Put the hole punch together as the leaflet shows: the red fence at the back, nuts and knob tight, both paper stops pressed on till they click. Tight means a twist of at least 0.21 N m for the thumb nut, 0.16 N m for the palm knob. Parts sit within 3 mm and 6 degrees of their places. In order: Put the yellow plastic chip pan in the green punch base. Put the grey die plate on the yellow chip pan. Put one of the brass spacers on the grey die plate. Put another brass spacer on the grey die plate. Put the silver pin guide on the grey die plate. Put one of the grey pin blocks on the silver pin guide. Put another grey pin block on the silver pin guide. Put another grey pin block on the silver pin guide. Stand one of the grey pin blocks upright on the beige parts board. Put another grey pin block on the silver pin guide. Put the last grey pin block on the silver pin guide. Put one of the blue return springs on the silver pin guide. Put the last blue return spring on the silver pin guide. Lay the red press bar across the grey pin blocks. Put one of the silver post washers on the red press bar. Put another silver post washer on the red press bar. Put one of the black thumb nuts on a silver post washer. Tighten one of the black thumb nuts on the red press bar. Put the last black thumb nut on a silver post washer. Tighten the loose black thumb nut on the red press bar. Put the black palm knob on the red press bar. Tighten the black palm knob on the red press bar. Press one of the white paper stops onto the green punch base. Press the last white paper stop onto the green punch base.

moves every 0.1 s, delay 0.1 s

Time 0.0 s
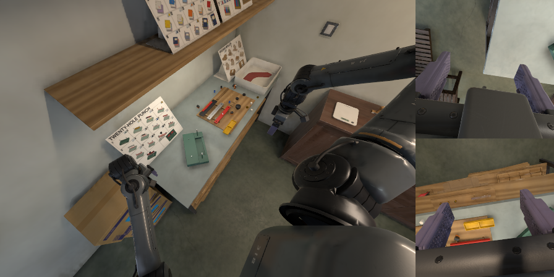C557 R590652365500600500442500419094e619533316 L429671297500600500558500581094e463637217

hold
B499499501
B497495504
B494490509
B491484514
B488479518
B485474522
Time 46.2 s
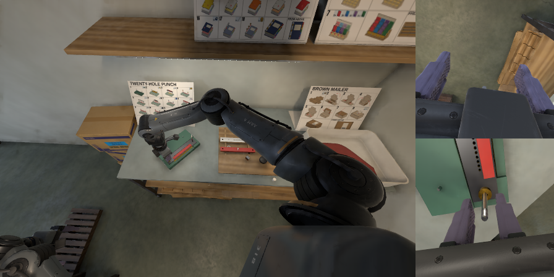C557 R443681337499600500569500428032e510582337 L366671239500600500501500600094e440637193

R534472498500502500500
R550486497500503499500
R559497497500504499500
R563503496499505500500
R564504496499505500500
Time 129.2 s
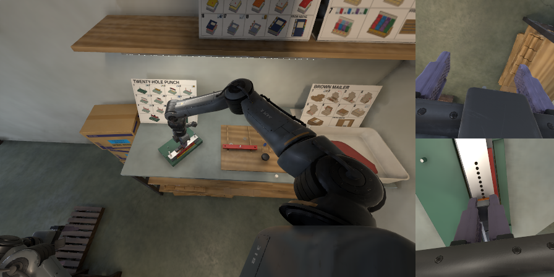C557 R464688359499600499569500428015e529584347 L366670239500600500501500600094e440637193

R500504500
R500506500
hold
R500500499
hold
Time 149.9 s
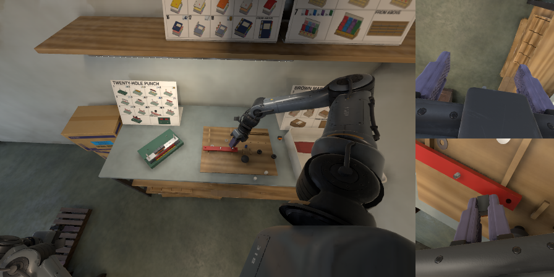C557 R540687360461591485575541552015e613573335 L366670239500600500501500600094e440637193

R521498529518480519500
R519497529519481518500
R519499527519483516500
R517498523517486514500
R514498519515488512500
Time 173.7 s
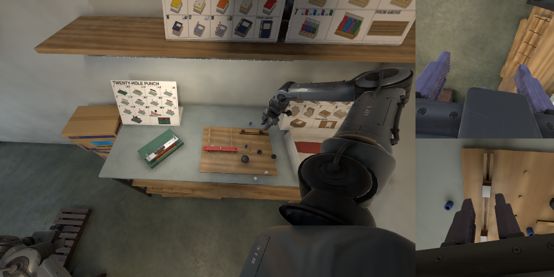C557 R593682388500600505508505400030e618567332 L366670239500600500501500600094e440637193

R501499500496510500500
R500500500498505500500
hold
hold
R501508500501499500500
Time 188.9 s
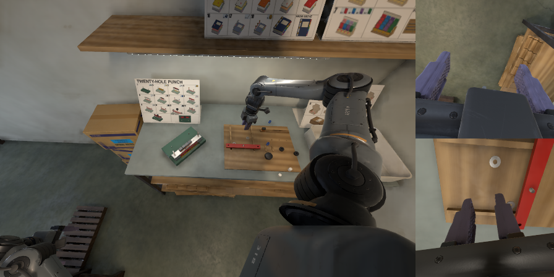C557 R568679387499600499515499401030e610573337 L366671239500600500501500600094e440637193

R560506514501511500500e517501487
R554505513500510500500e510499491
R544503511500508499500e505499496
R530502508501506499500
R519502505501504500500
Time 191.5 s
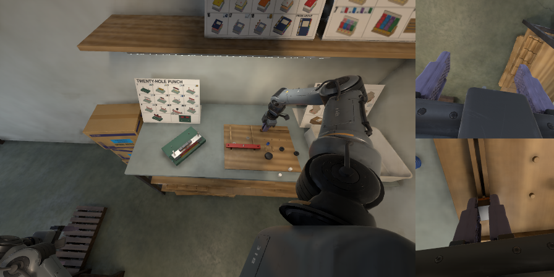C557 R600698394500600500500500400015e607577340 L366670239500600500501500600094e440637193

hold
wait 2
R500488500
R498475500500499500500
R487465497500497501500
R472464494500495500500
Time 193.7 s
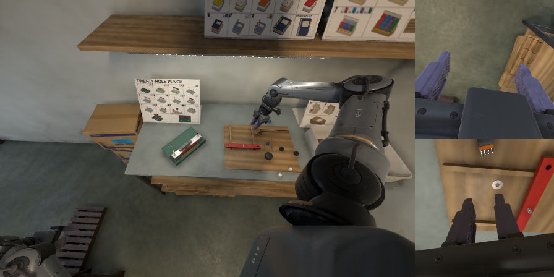C557 R580682388476597495521500402034e617572332 L366670239500600500501500600094e440637193

R542507503497502516500
R534505503497502513500
R524503502498501509500
R514502501499501505500
R507501500
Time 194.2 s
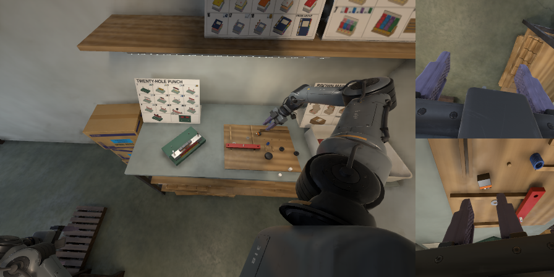C557 R597684389456589492518500402034e618573331 L366670239500600500501500600094e440637193

R502500500500500501500
hold
hold
R496508500501499498497
R492517499501497496500
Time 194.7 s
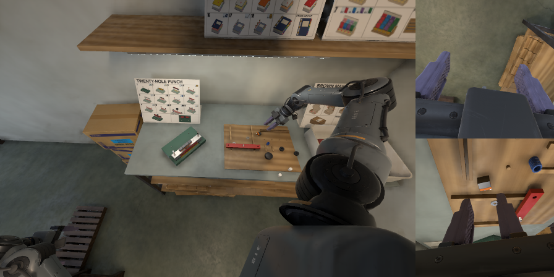C557 R597686389456589492519500402034e617573332 L366670239500600500501500600094e440637193

R488523498501497496500
R488525498501498497500
R491521498
R493515498
R496511499
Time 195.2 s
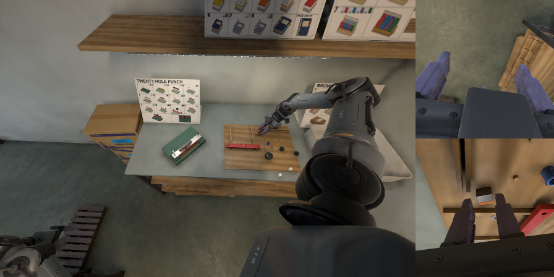C557 R591697388460591491522500403031e611577337 L366670239500600500501500600094e440637193

R497508499
R497507499
R497506499
R499504500
hold
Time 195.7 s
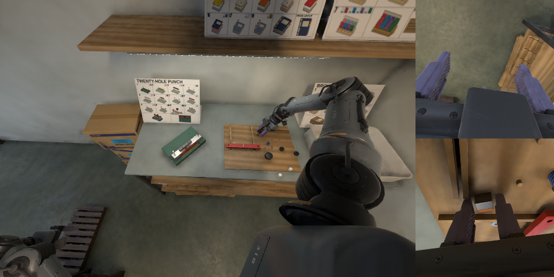C557 R590701387460591491522500402031e609578338 L366670239500600500501500600094e440637193

R500500500
R500500500500500500469
hold
hold
hold
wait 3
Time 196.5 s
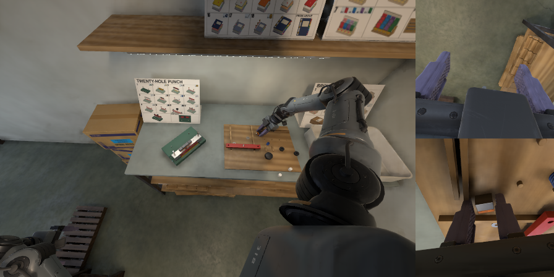C557 R590701387460591491522500402023e609578338 L366670239500600500501500600094e440637193

hold
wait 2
R500492500501500496500
R502482501502500491500
R506473501506498487500
R510469501510494485500
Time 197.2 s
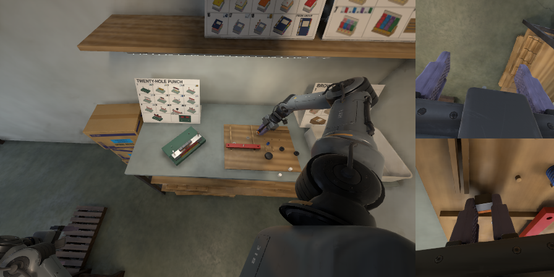C557 R591696388468595494522501403022e615574334 L366670239500600500501500600094e440637193

R516478502516489487500e525482477
R519491504520484491500e522485478
R520497503522482492500
R520498504523482492500
R520499504522482491500
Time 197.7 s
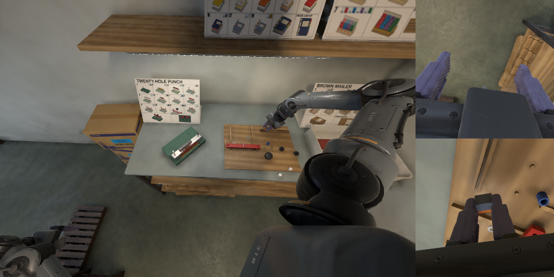C557 R600688389487597522549526417022e627567321 L366670239500600500501500600094e440637193

R520498503522482490500
R520497503522482488500
R521498503521483486500
R520498503521484485500e503501496
R519497503521485484500e501504499
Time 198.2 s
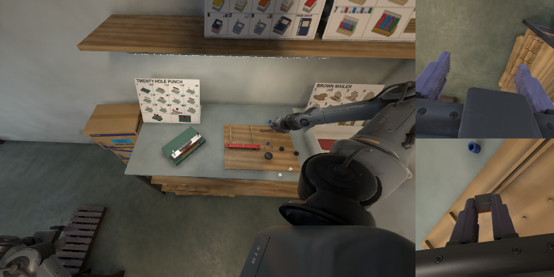C557 R611687391494583556580537452022e631564316 L366670239500600500501500600094e440637193

R520497503520486483500e492506512
R520497503520487482500e480507527
R520495503520488481500e468514539
R519496502519490480500e461526542
R516499501517492482500
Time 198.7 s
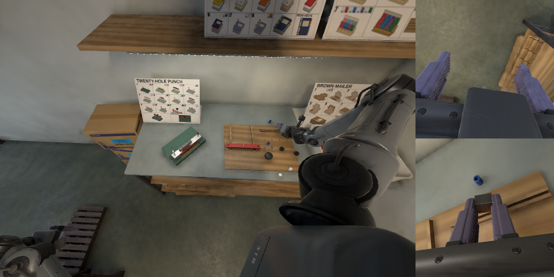C557 R622684392502558582598517486022e619570331 L366670239500600500501500600094e440636193

R511504501513494486500
R506510501508496491500
R503514500504499496500
R501510500
hold
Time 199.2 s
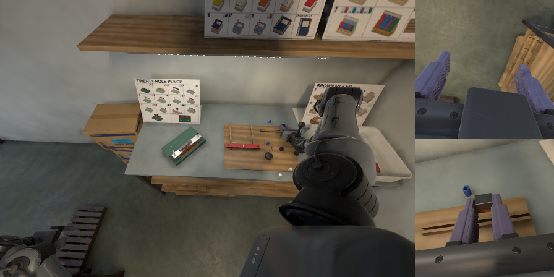C557 R627689392504542590600500495022e607585338 L366670239500600500501500600094e440637193

hold
hold
hold
hold
R500502500
R500504500e499506499
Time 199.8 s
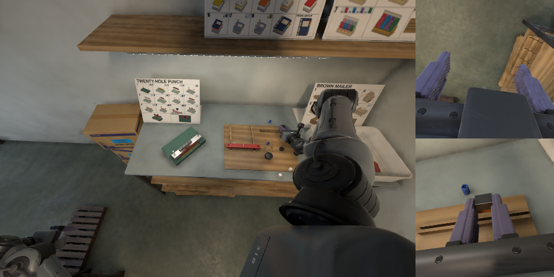C557 R627689392505542590600500495022e607586338 L366670239500600500501500600094e440637193

R500505500e502506497
R500505499e501505498
R500504500
R499504501501500500500
R500504500
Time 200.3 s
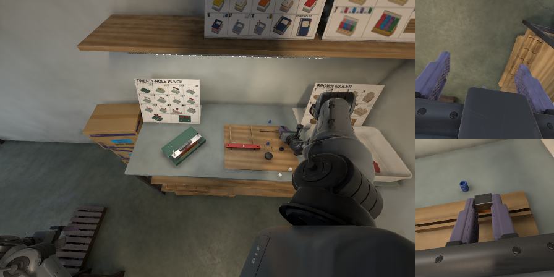C557 R627692392505542591600500495022e607589338 L366670239500600500501500600094e440637193

R500505499
R501505500
R500505500e502503498
R500505500e503504497
R501504500e501504498
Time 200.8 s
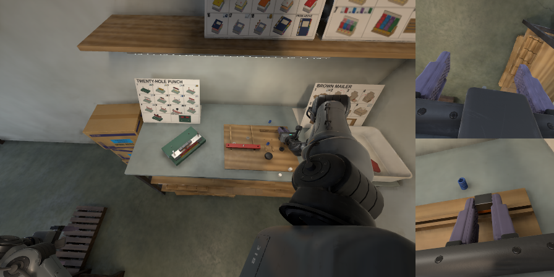C557 R627694392505542591600500495022e607591337 L366670239500600500501500600094e440637193

R499504500e500504499
R500504500e500504499
R500503500
hold
hold
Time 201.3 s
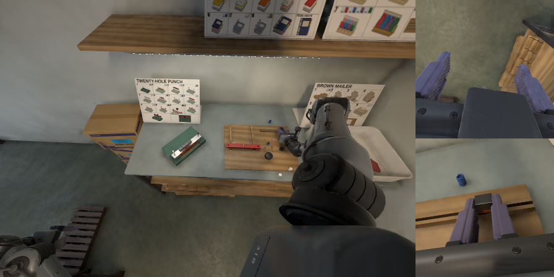C557 R627696392504542591600500495022e607593337 L366670239500600500501500600094e440637193

R500500500500500500515
R500500500500500500511
hold
hold
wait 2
R500499500
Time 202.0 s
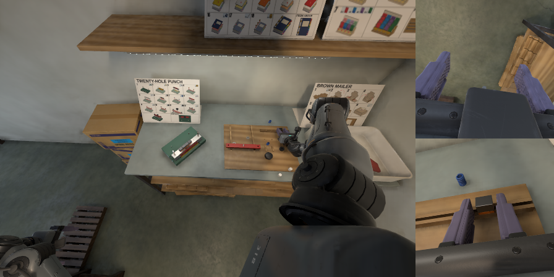C557 R627696392504542591600500495033e607593337 L366670239500600500501500600094e440637193

R500498499496500500500
R500496499491500500500
R500492500486500500500
R500489499482499501500
R500488497479499501500e515447492 Le501500500
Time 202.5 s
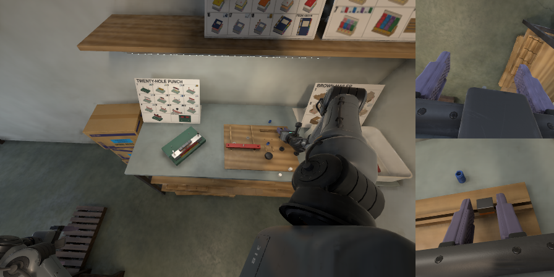C557 R627693392504558581600500495033e612577336 L366670239500600500501500600094e440637193

R500488495478500501500e513450489
R500487496478501502500e509456489
R499488496478504504500
R500491498481513509500
R500494501484523515500
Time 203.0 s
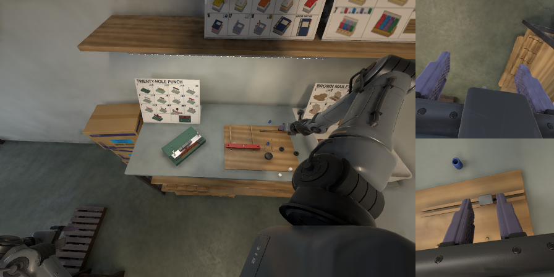C557 R627687390503585552599505486033e616556331 L366671239500600500501500600094e440637193

R501495503487529516500
R501495503488531515497
R501496503488532514500
R501496503487533512500
R501496503487534510500
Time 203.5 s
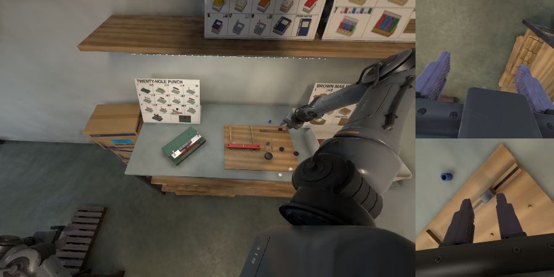C557 R627685391501596529569520431030e617555329 L366671239500600500501500600094e440637193

R501496502488534508500
R500496502488534507500
R500496502488533505500
R500496503490529503500
R501497502491524502500
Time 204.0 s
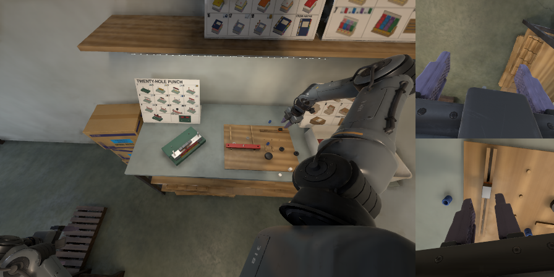C557 R627682393501600507513507401030e616560332 L366671239500600500501500600094e440637193

R501498501494517501500
R500499501496510500500
R500499500498505500500
hold
hold
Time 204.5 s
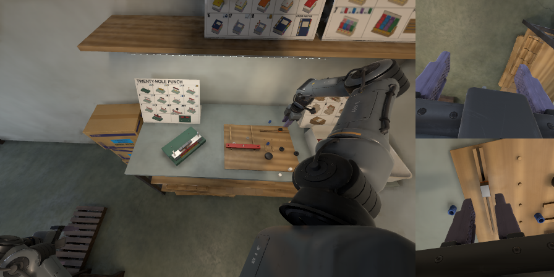C557 R628682393500600500494500400030e614563334 L366671239500600500501500600094e440637193

hold
R500509500
R499518500
R499526500
R499529500
R500527500
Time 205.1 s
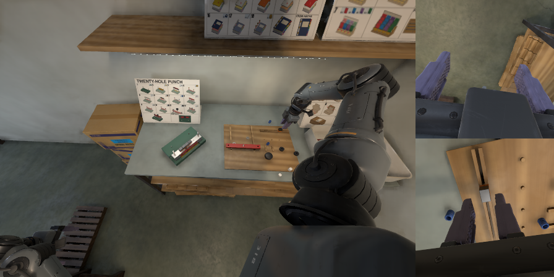C557 R627690393500600500494500400030e611570337 L366671239500600500501500600094e440637193

R500522500
R500515500
R500510500
R500505500
hold
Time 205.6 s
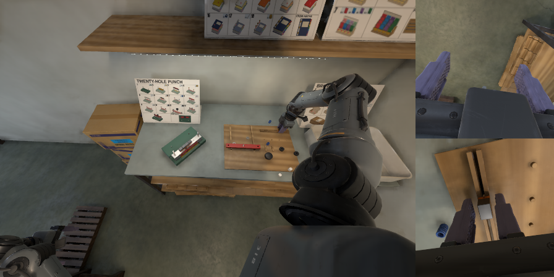C557 R627700393500600500494500400030e609576339 L366671239500600500501500600094e440637193

hold
R500500500500500500470
R500500500
hold
hold
hold
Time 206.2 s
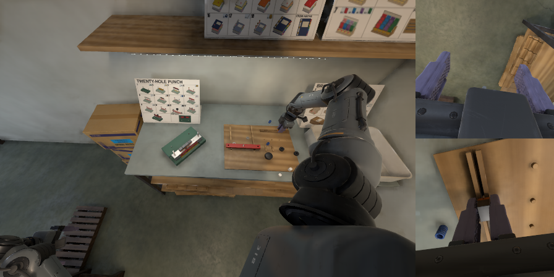C557 R627700393500600500494500400015e609576339 L366671239500600500501500600094e440637193

hold
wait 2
R500488500
R499476500
R492466499500499500500
R479465497500497500500
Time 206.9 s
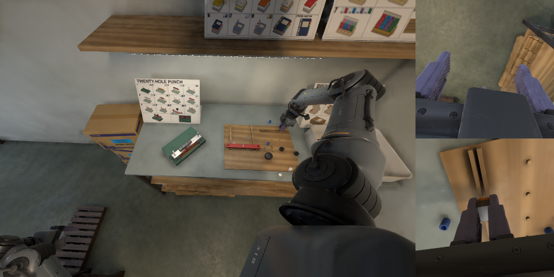C557 R626691392500600501495501400015e612568336 L366671239500600500501500600094e440637193

R461476495499494500500e510484491
R446491493499493500500e503496497
R439499491499492500500
R439500491500491500500
R439499492500492501500
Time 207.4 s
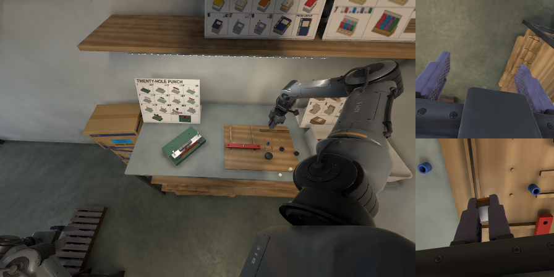C557 R598684389501600500509500400015e614564335 L366670239500600500501500600094e440637193

R439500492500492501500
R440501492500492500500
R443500492500492500500
R450500493499493500500
R460500494499495500500
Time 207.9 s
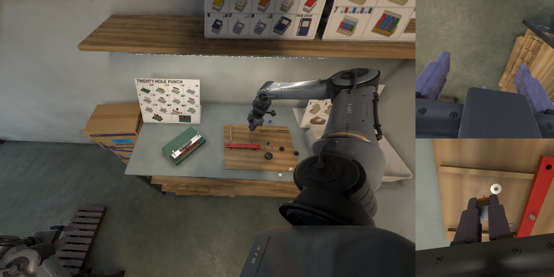C557 R567684385500600500523500403015e607572340 L366670239500600500501500600094e440637193

R471500496500496500500
R482500498
R492500499500499500500
hold
R499500500
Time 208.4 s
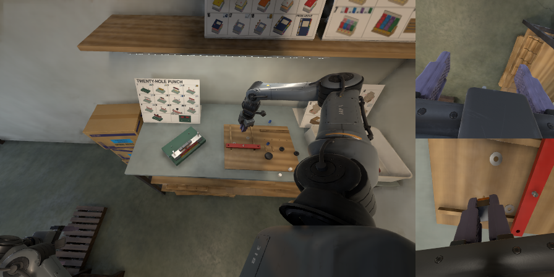C557 R558684384500600500527500404015e604575342 L366670239500600500501500600094e440637193

hold
R500500500
hold
hold
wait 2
B496498500
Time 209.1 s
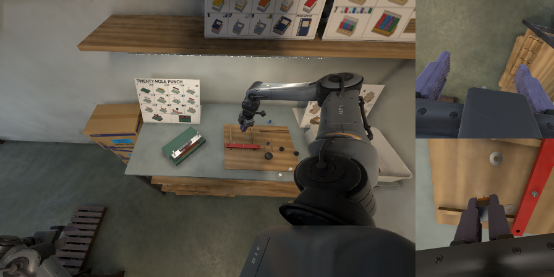C557 R558684384500600500527500404015e604575342 L366670239500600500501500600094e440637193

B486491500
B473483500
R505500500 B463477500
B460475499
B464477500
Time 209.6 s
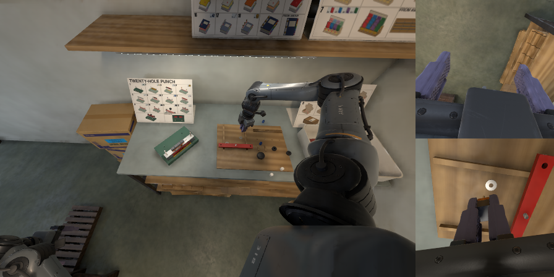C557 R558684384500600500527500404015e604575342 L366671239500600500501500600094e440637193

B474484500
B488493500
hold
hold
hold
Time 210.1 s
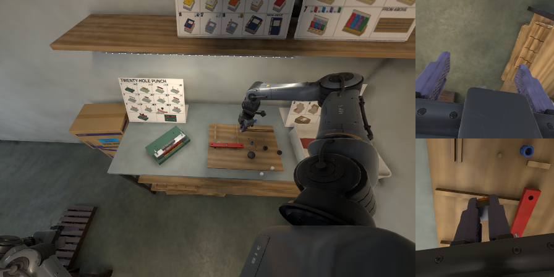C557 R557684384500600500527500404015e604575342 L366670239500600500501500600094e440637193

hold
hold
hold
R488497498500498500500
R475495497500497500500
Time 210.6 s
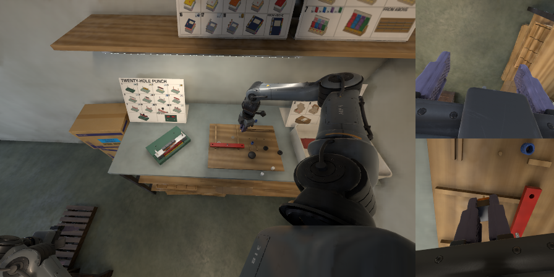C557 R556684383500600500528500404015e603576342 L366671239500600500501500600094e440637193

R458492495500495500500
R446490493500493500500
R440488492500492500500
R438488492500491500500
R438488491500491500500e455517512
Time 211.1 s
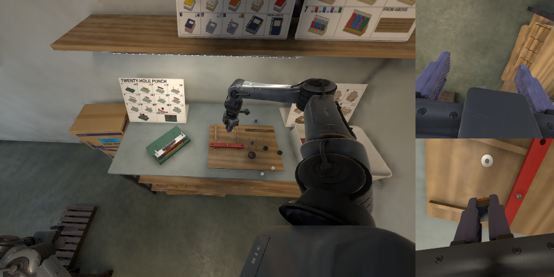C557 R527678380500600500541500409015e588586348 L366670239500600500501500600094e440637193

R437488491500492500500e450507512
R437487491500492500500e447496511
R438487492500491500500e443489509
R438488492500491500500e442483505
R438490491500492500500e438480501
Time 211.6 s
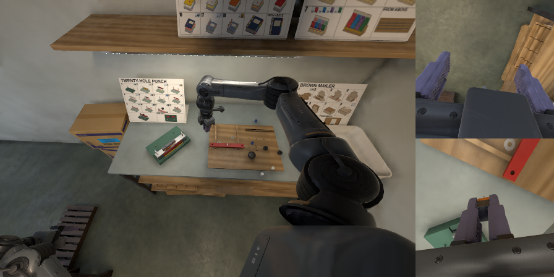C557 R493672375500600500555500417015e559584353 L366670239500600500501500600094e440637193

R438492491501492500500e437479495
R437495491501492500500e433478488
R437500491500491500500e432484479
R442505493500492500500e435497473
R459517495500495500500
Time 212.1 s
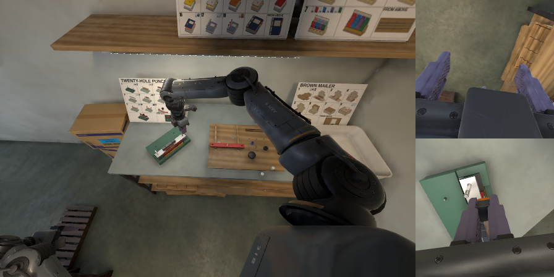C557 R459670371501600500567499426015e522575345 L366670239500600500501500600094e440637193

R476528496501497501500
R492529498
R499520500
R500510501500500500500
hold
